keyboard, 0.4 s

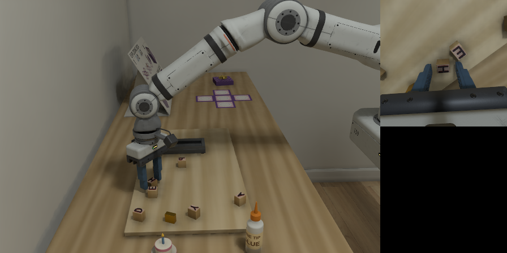R -118 505 802, 0 100 1, -60 1 -80, 44. Base. Camera 543, -1 40 92, 100 2 0

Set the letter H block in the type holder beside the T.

> d1 x28
